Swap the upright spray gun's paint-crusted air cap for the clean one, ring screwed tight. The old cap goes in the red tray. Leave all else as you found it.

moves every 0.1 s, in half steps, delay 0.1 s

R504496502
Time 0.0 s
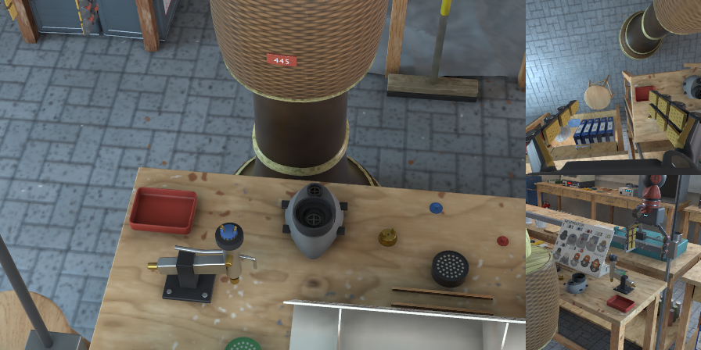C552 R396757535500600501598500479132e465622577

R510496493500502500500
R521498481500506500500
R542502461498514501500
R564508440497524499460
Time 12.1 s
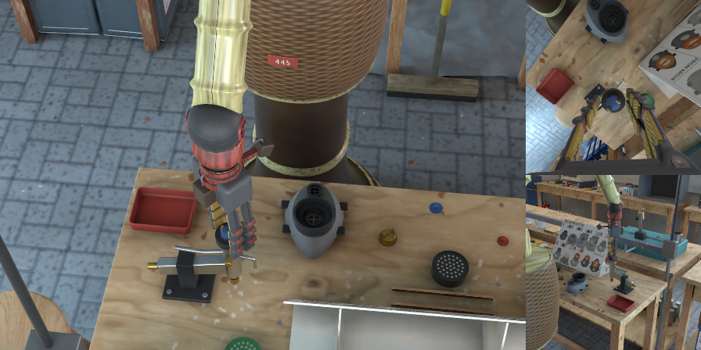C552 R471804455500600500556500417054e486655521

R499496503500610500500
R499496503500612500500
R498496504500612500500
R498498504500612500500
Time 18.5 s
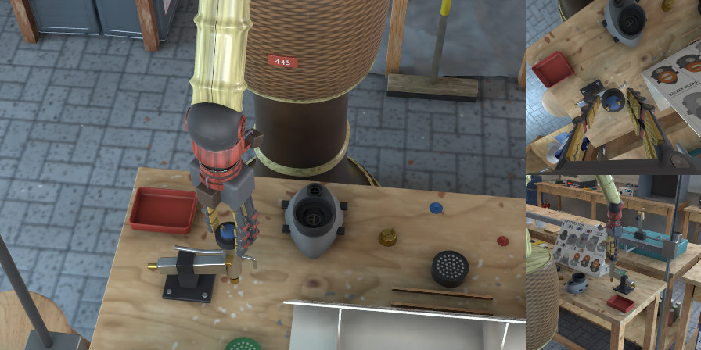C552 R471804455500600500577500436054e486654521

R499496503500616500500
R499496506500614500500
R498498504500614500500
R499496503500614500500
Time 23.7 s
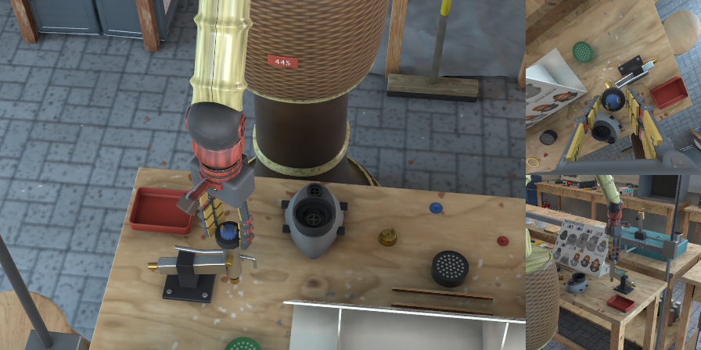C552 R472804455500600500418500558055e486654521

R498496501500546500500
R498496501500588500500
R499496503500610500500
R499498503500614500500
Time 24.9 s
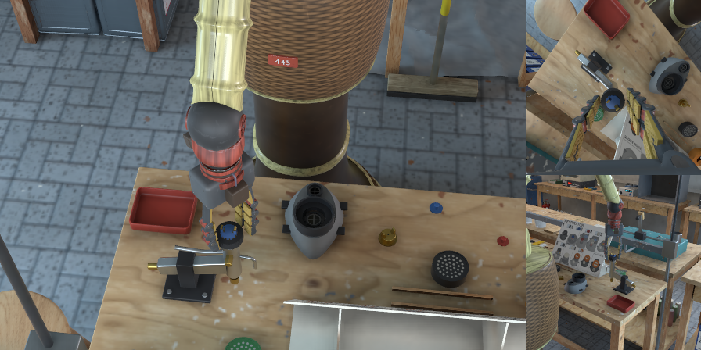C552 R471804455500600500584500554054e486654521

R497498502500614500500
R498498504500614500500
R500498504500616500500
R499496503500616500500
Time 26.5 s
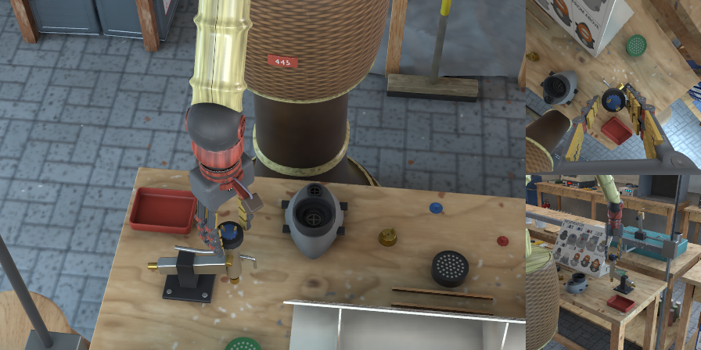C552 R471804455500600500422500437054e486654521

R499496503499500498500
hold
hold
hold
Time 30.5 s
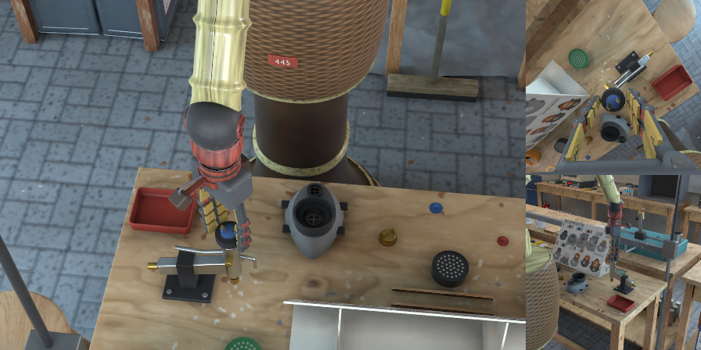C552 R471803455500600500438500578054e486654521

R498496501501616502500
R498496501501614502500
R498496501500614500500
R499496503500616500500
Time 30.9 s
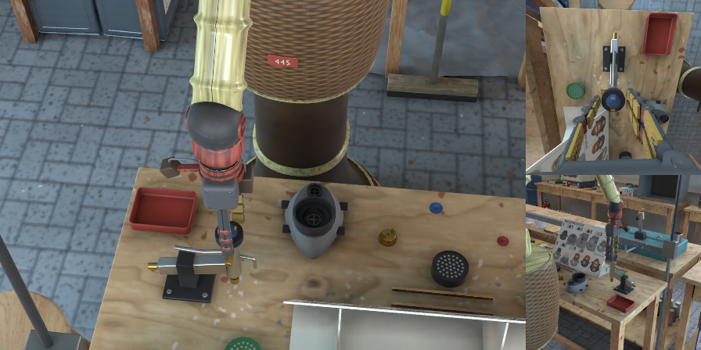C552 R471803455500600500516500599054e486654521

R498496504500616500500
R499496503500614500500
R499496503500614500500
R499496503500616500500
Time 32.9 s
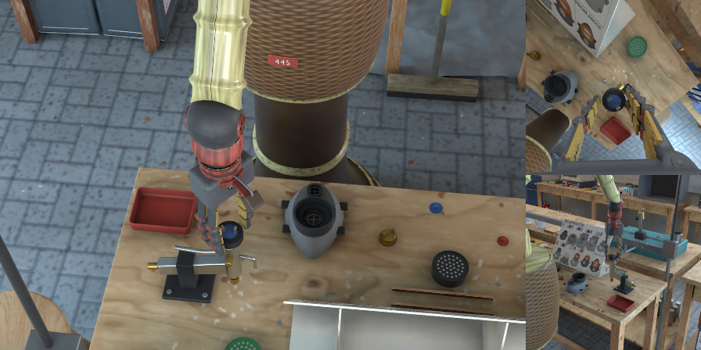C552 R471803455500600500423500436054e486654521

hold
hold
hold
hold
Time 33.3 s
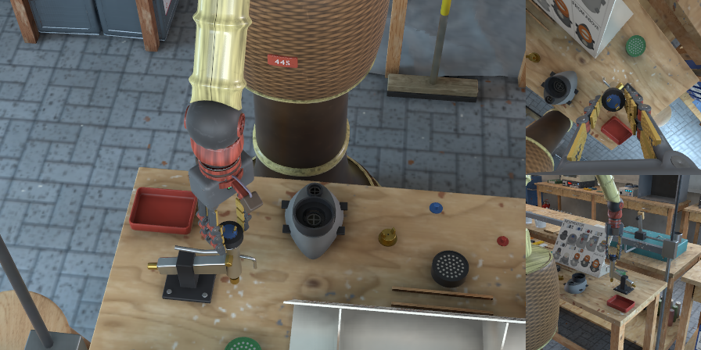C552 R471803455500600500423500437045e486653521

R499498503500484500500
R499498503500464500500
R499498503500434500500
R499498503500408500500
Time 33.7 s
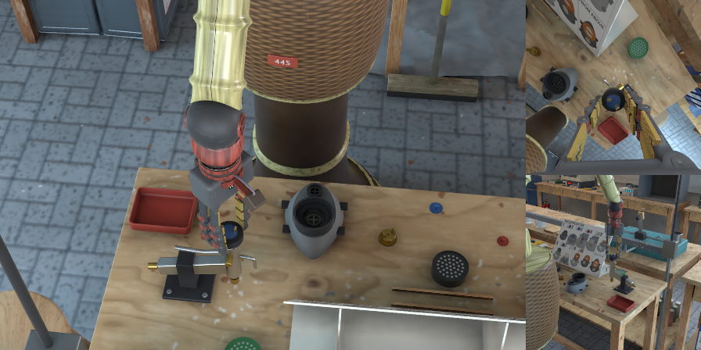C552 R471803455500600500431500428045e486654521

R499496503500392500500
R499496503500390500500
R499496503499390498500
R499496503499390498500
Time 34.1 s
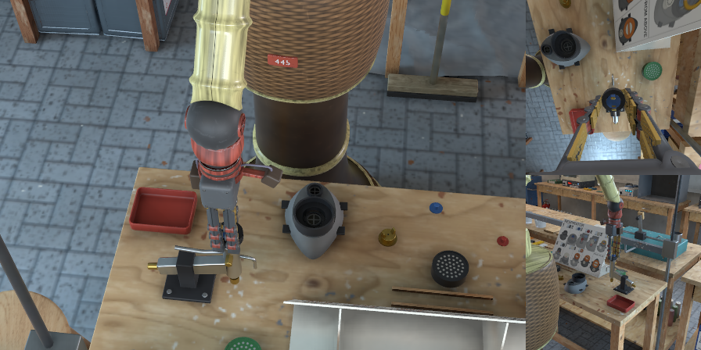C552 R471803455500600500495500400045e486654521

R499496503500390500500
R499496503500388500500
R499496503499388498500
R500496504499390498500
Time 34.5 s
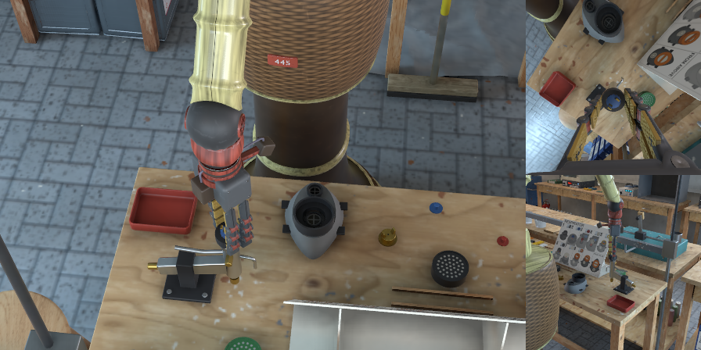C552 R471803455500600500567501426045e486654521

R500496504499390498500
R500496504499390498500
R500496504499390498500
R500496504499390498500
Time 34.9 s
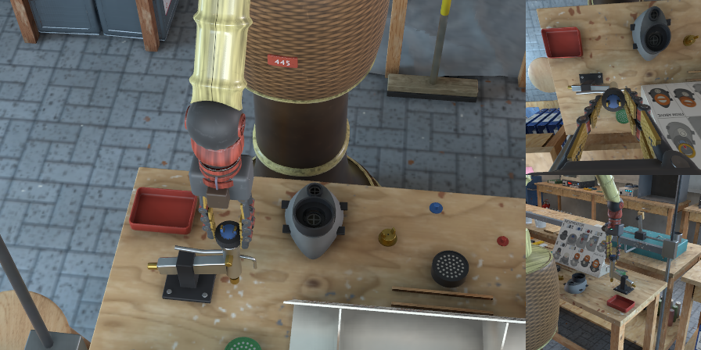C552 R471803455499600500600501496045e486653521

R500496504499390498500
R500496504499390498500
R500496504500390500500
R500496504500390500500
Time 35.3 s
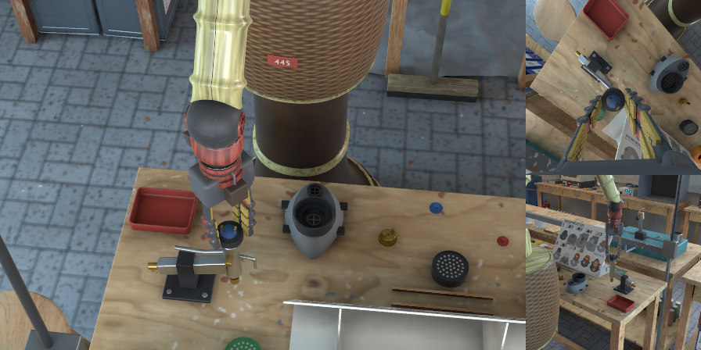C552 R471803455500600500573500568045e486653522

R500496504500390500500
R500496504500390500500
R500496504500390500500
R500496504500390500500
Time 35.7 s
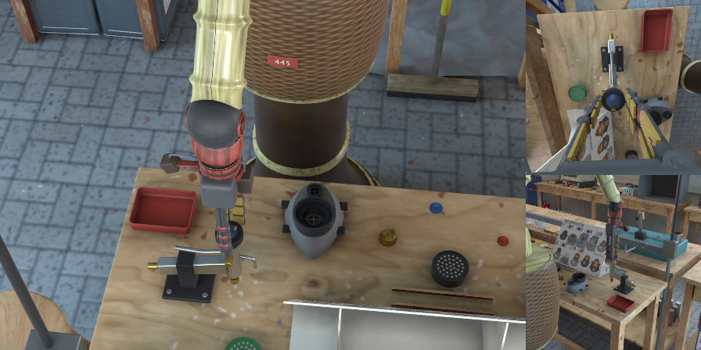C552 R471802455500600500503500600045e486653522

R500496504500390500500
R500494504500394500500
R500492504500418500500
R499490503500446500500
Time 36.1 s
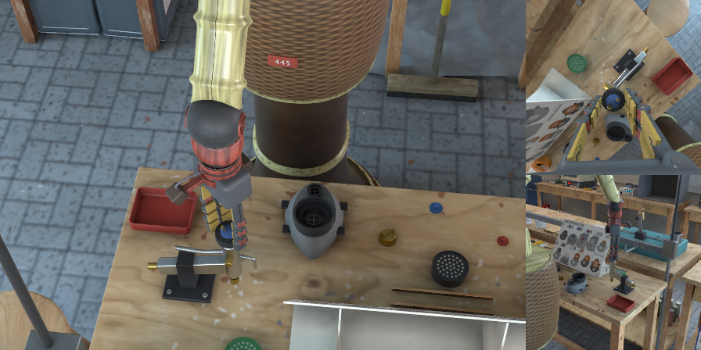C552 R471802455500600500432500574045e486653522

R499492503499474498500
hold
hold
R498498501500500500500
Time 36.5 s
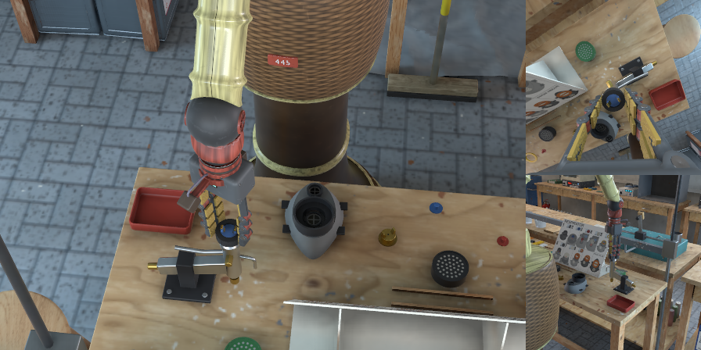C552 R472801455500600500416500554045e486653522

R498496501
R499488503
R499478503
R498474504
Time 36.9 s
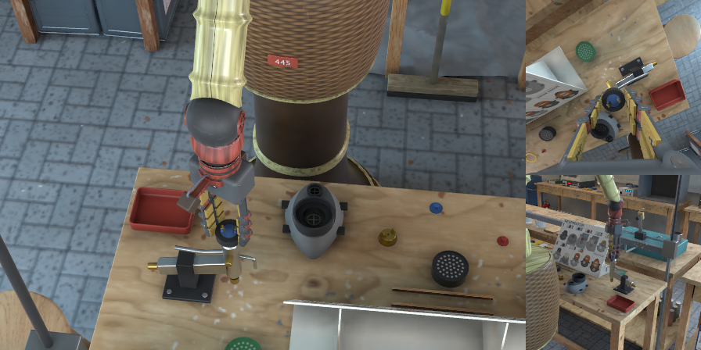C552 R472801455500600500416500554045e486652522

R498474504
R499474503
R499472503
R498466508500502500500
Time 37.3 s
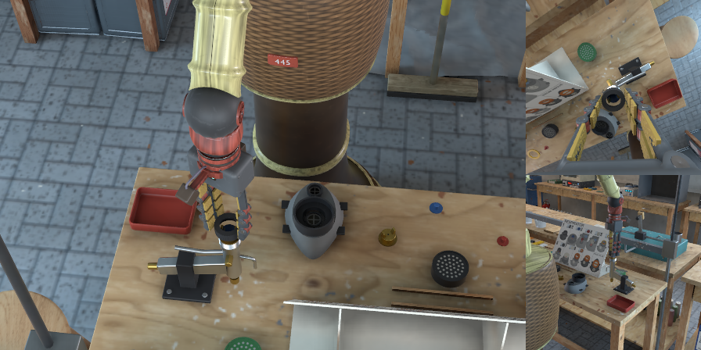C552 R471796455500600500416500554046e487649524

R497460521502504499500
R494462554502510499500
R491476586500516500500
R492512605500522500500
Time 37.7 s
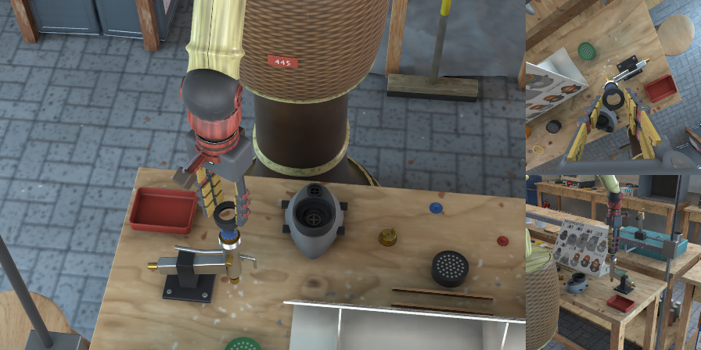C552 R471790460500600500418500557044e487644530

R492548603500524500500
R493584585503528501500
R493602564503530501500
R497614547503528501500
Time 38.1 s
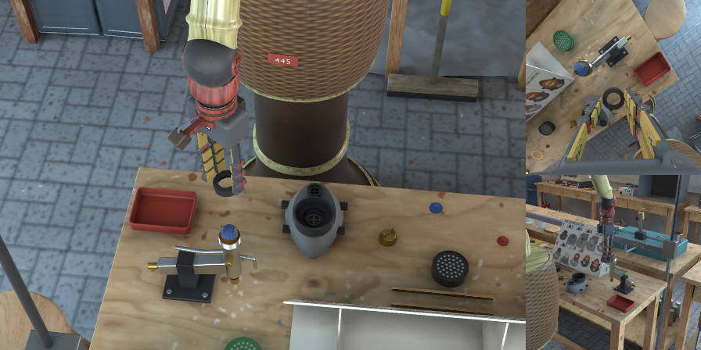C552 R470798480500600500429501571044e485642535

R497616535498528501500
R498614527498526501500
R499606520498522501500
R499590513498516501500
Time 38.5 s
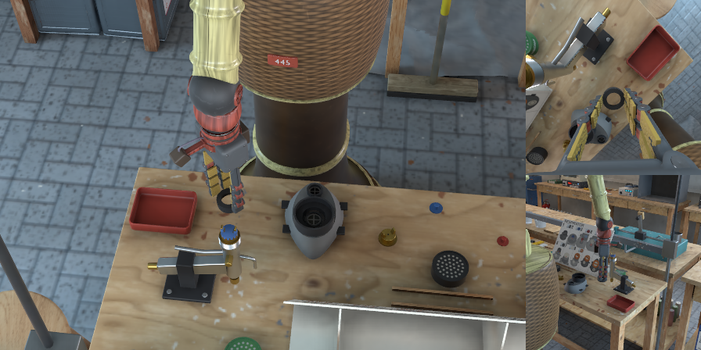C552 R469823487500600501445500583044e481658525

R500572507498512501500
R499548503498508501500
R501530502
R501512502
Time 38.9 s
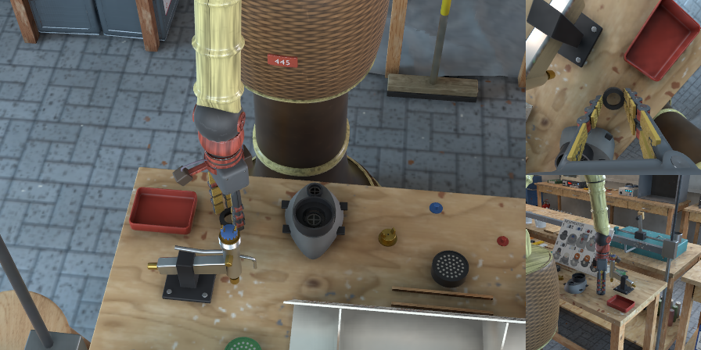C552 R469839488500600501453499588044e479671519

hold
hold
hold
R498500501
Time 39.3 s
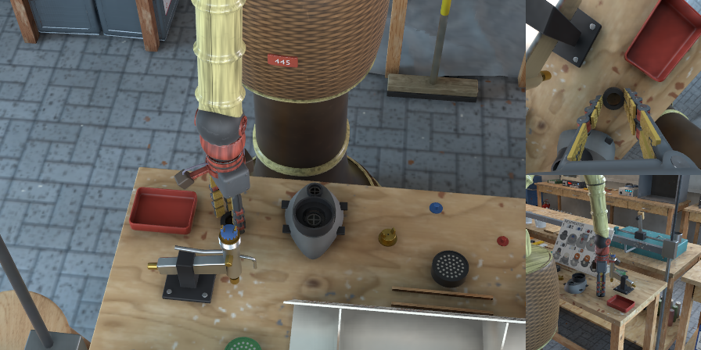C552 R469841488500600500453500588044e479673518

R498506501
R499508503
R499506503
R499496503
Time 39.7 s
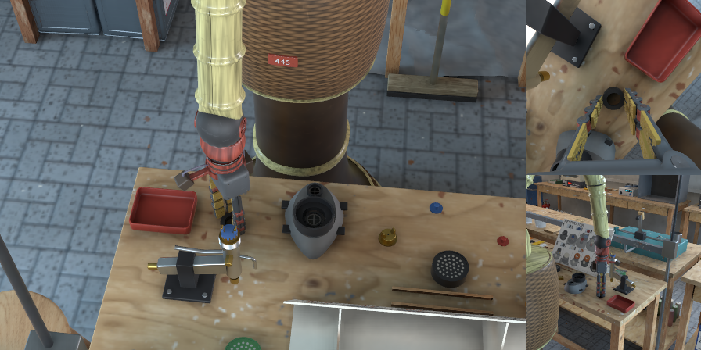C552 R469842488500600501453499588044e478674518

hold
R498496501
hold
hold
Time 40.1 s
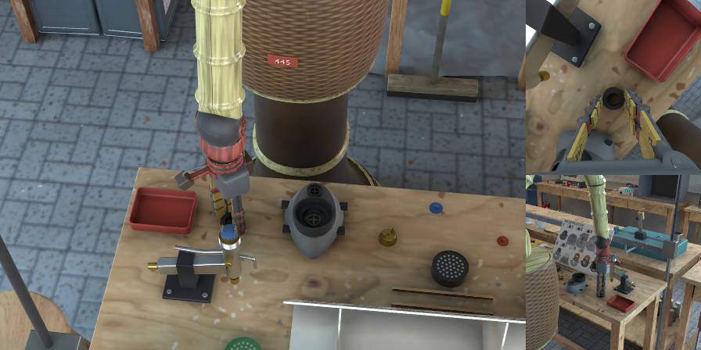C552 R469842488500600501453499588044e478673518

hold
R499496503498500501514
hold
hold
hold
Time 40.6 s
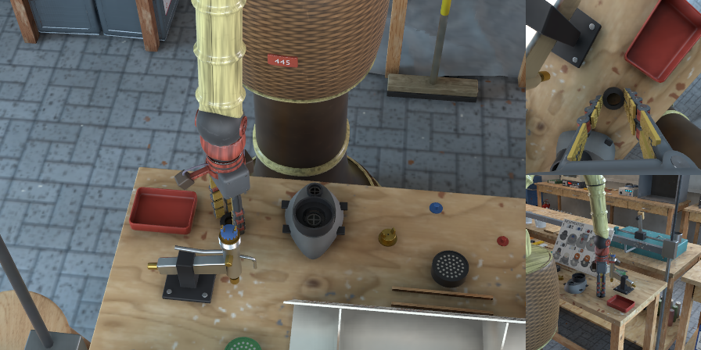C552 R469842488500600500453500588044e479673518

hold
hold
hold
hold
R501480502
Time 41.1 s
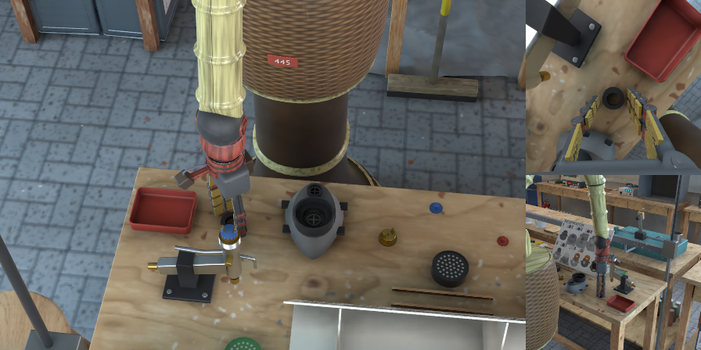C552 R469842488500600500453500588058e479673518

R500460500499498498500
R499432498499494498500
R500412500500490500500
R500392493500486500500
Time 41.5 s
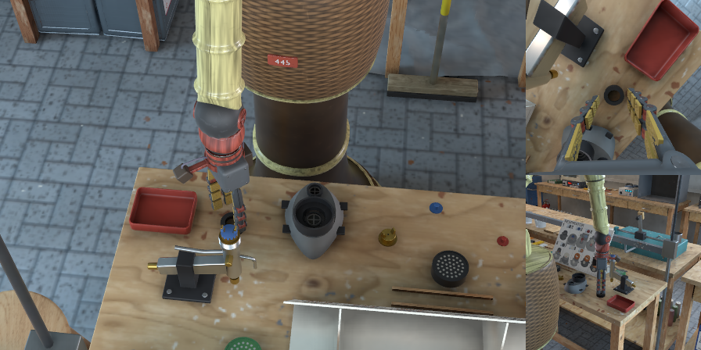C552 R469835488500600499451501587058e479667521

R500382488502482499482
R500378478502478499500
R501382468502476499500
R501388454502476499500
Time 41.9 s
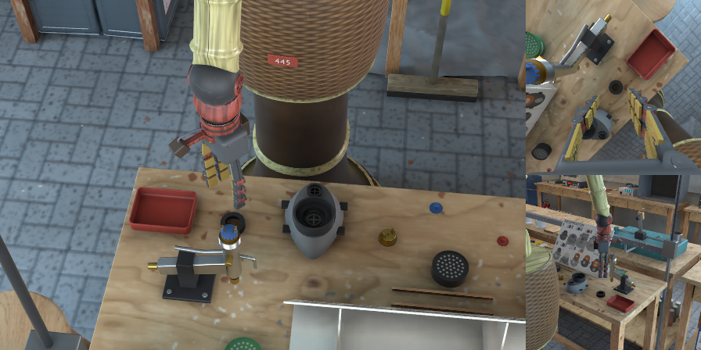C552 R470812486500600499441501581058e483650531

R503396438502476499500
R506418420500476500500
R506442406500478500500
R506480406502482499500
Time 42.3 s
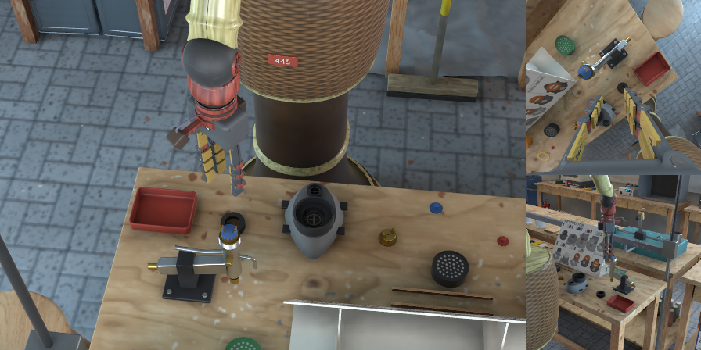C552 R470791474500600499428500570040e487640536

R505510419500486500500
R504532447499492498500
R502536473497494499500
R498534494
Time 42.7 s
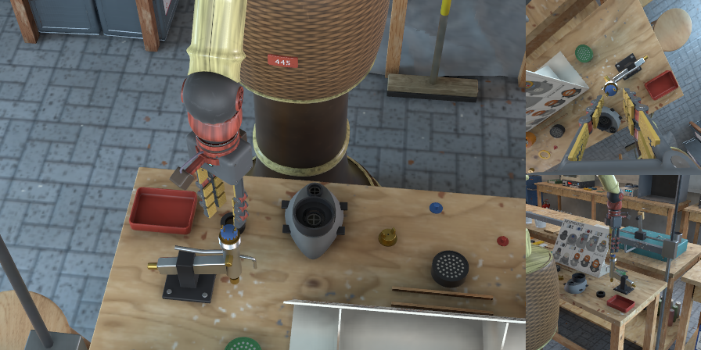C552 R471792456500600501422500562040e487647527

R498530501
R498528504
R499522503500500500477
R498512501
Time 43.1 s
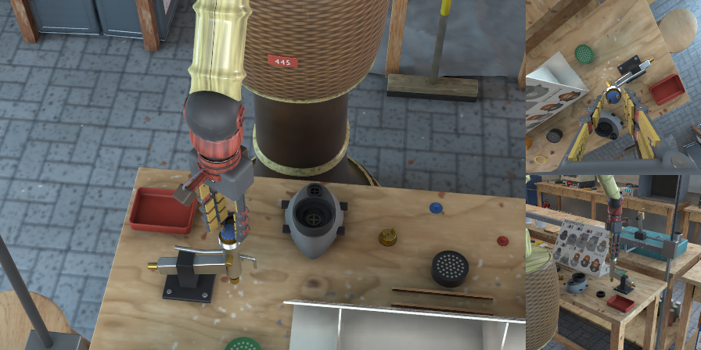C552 R471799455500600500421500561040e486651523

hold
hold
hold
hold
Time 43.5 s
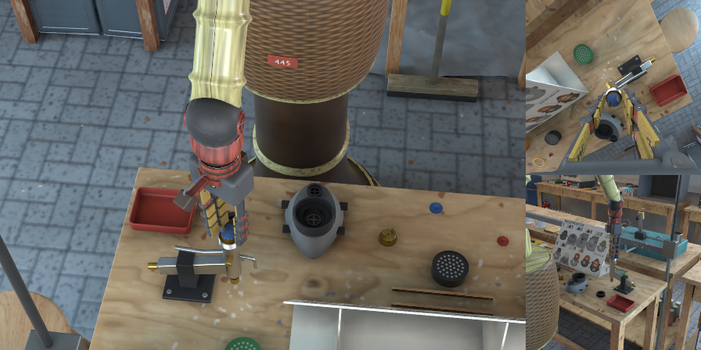C552 R471801455500600500421500561033e486653522

R499498503
hold
hold
hold
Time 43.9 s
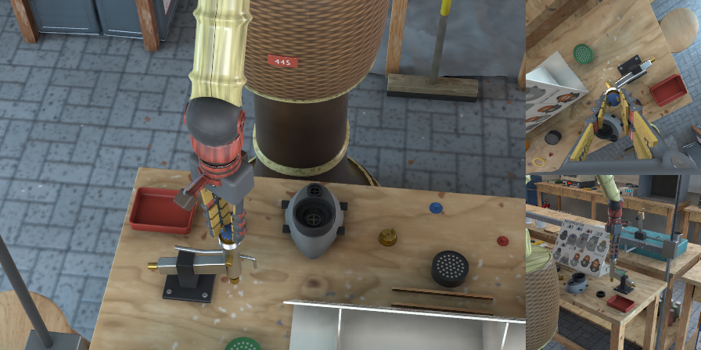C552 R471801455500600500421500561026e486653522

hold
hold
R498484504
R498472504
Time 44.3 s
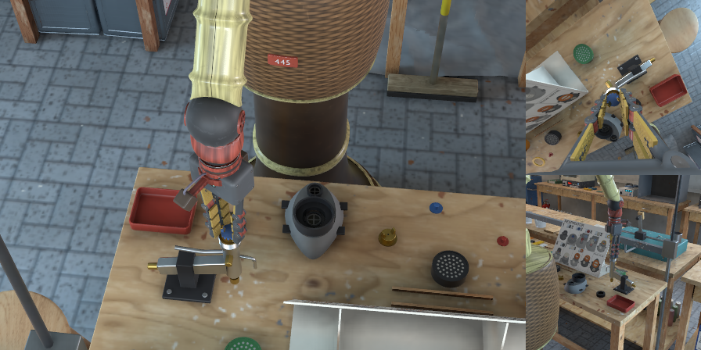C552 R471801455500600500421500561025e486653522

R494460509500504500500
R485460521500510500500
R466472543500520500500
R446494568500530500500
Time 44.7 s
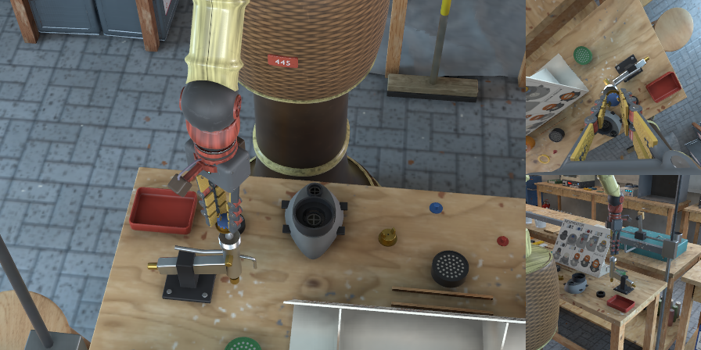C552 R470794457500600500424500565025e486648526

R431520585500542500500
R425536591500552500500
R428552592502558499500
R432562587501560502500
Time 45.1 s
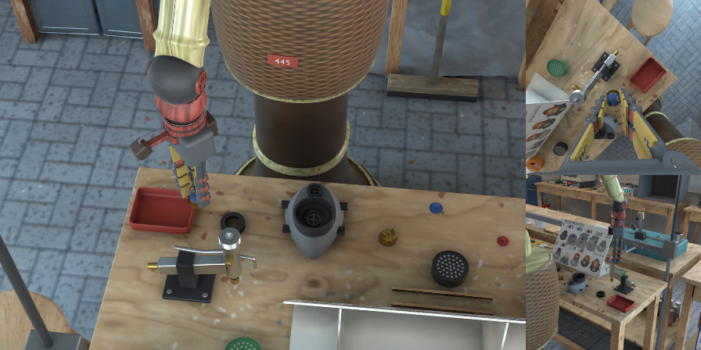C552 R456799475501600499448501585025e479646532

R436574582501560502500
R443580577501558502500
R451586567501552502500
R461588554501546502500
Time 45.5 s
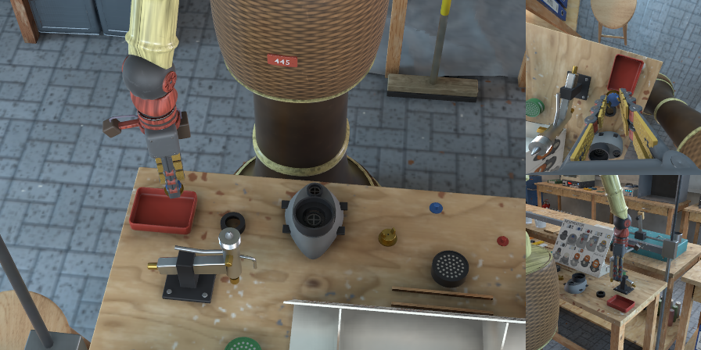C552 R443815491501600500487500599025e467652533

R473582536501536502500
R486570523499526503500
R497548509499516503500
R500530504498508501500
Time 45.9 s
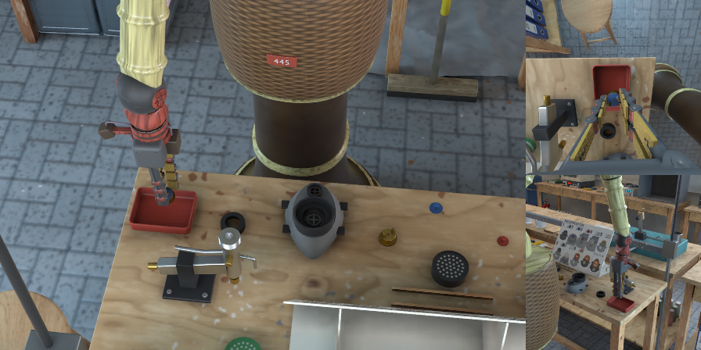C552 R438832497500600500511500599025e459665530

R501512502
hold
hold
hold
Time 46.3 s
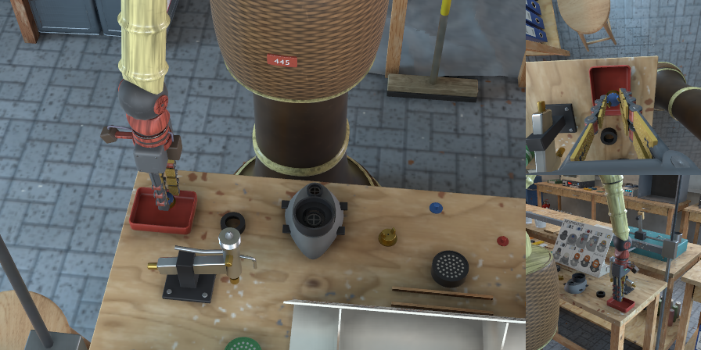C552 R438835497500600499513501599025e457668529

hold
R504498500
hold
hold
R503496501
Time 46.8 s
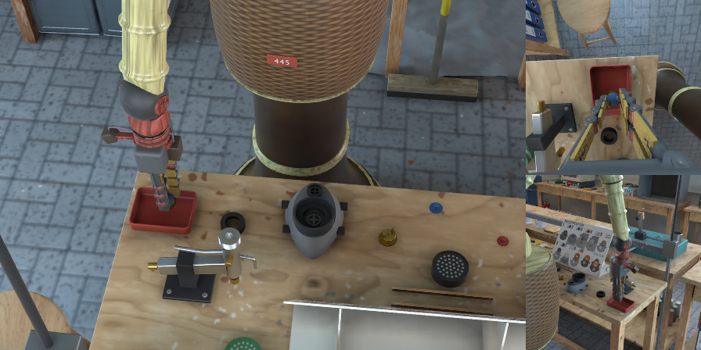C552 R438835497500600500513500599025e458668529

hold
hold
R494502499
R488510496
R488516496
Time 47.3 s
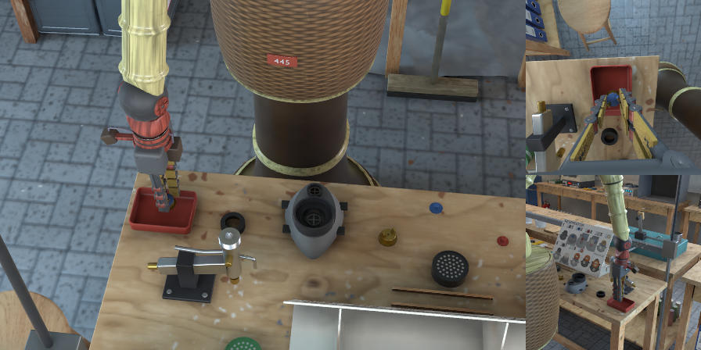C552 R437836497500600500513500599025e457669529

R493518497
R498518501
R501512502
R502506503
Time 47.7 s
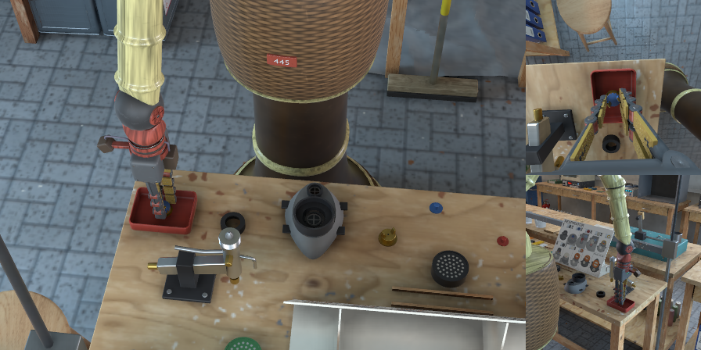C552 R436840496500600500513500599025e455673527

hold
hold
hold
R503498501
R504504502
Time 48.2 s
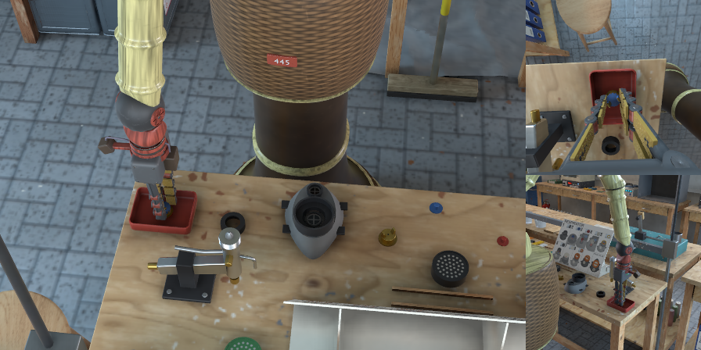C552 R436841496500600500513500599025e455674527

R502508503501500502500
R501508502
R500506500
R501496502
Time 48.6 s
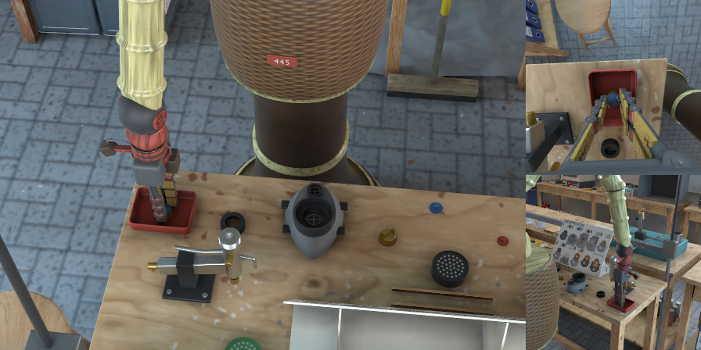C552 R436843496500600500513500599025e455676526

hold
hold
hold
hold
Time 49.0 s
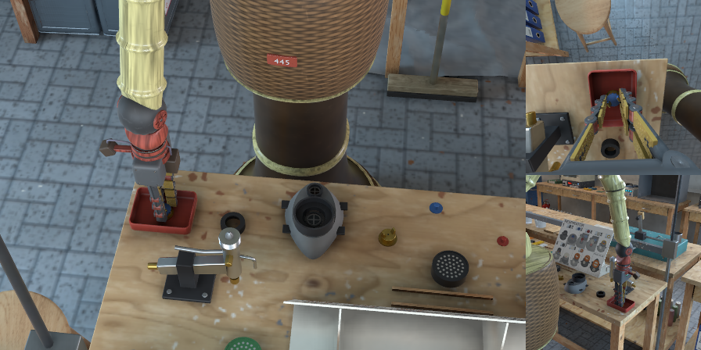C552 R436842496500600500513500599025e455676526

hold
R503496501500500500516
hold
hold
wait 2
